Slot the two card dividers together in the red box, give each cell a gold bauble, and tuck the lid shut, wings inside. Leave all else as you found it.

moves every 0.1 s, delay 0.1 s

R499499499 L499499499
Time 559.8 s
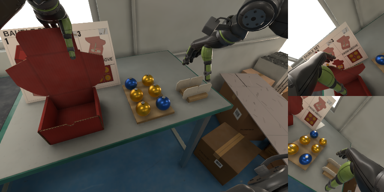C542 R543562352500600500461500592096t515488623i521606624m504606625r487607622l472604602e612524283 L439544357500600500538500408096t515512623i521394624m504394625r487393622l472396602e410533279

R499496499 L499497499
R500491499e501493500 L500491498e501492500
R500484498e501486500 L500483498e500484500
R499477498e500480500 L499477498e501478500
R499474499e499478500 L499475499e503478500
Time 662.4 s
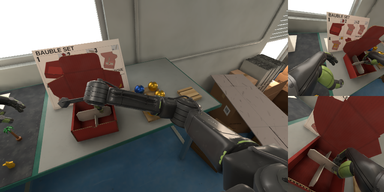C542 R451612352499600508469492595000t516539624i524552625m506552625r490543556l478542551e534588324 L391585323573568504529475408057t515489624i523417625m507417625r490460566l478461560e370573226

R501503501
R501504500
R501504499
R501504499
R501504500
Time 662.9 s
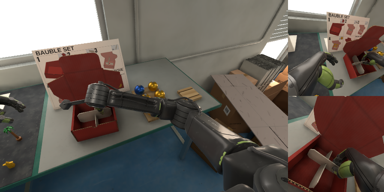C542 R451615352499600508469492595000t516539624i524552625m506552625r490543556l478542551e534590324 L391585323573568504529475408057t515489624i523417625m507417625r490460566l478461560e370573226

R501504500
R502504499
R502504499
R501504500
R501504500
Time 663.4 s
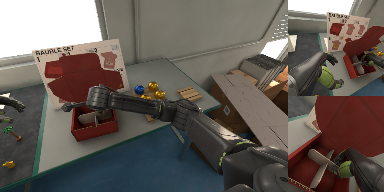C542 R451618352499600508469492595000t516539624i524552625m506552625r490543556l478542551e534591323 L391585323573568504529475408057t515489624i523417625m507417625r490460566l478461560e370573226

R501504499
R501504499
R501504500e501499501
R501503500
R501499499
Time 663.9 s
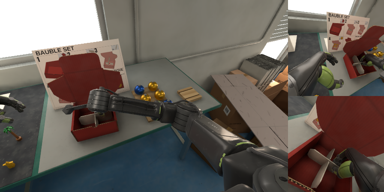C542 R451620352498600508469492595000t516539624i524552625m506552625r490543556l478542551e535592323 L391585323573568504529475408057t515489624i523417625m507417625r490460566l478461560e369573226

hold
R501499500
hold
hold
hold
R501499501
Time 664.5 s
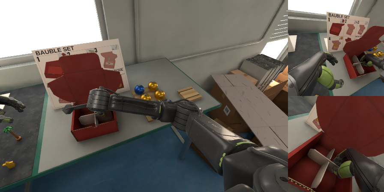C542 R451620352499600508469492595000t516539624i524552625m506552625r490543556l478542551e535591323 L391585323573568504529475408057t515489624i523417625m507417625r490460566l478461560e369573227

R501499502
hold
hold
hold
R501498500t501508498i499496499m500497499
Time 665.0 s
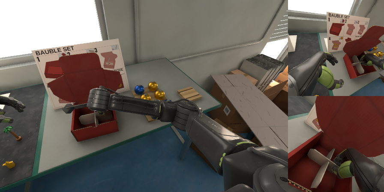C542 R451620353499600508469492595000t516539624i524552625m506552625r490543556l478542551e535591323 L391585323573568504529475408057t515489624i523417625m507417625r490460566l478461560e370573227

Rt500499500i500499500m500499500
Rt500498500i500502500m500502500
R501498499t500496500i500505500m500504500
Rt500490499i501513500m500513499r500499502l500499501
R501497499t500489500i500513500m500513500r501497503l500500503
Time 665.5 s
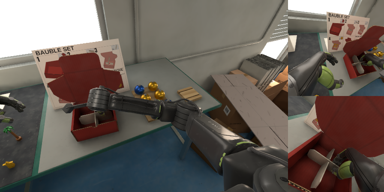C542 R451620353499600508469492595005t515535624i524555626m506555626r490543556l478542551e535591323 L391585323573568504529475408057t515489624i523417625m507417625r490460566l478461560e370573226

R501493500t500493500i499509500r500499505l500499504
R501488500t500498500r500499503
R501484499r500501505l501498505
R501481499r500499505l501498503
R501476500r500499505l501499503
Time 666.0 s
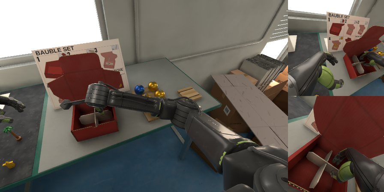C542 R451614353499600508469492595024t516527624i524566626m506567626r490541562l478540557e534589324 L391585323573568504529475408057t515489624i523417625m507417625r490460566l478461560e370573226

R502471500r500500502
R506467496498500500500r500500501l500500501
R511465493496501499500l500500501
R514472493496501499500
R512481493496500499500
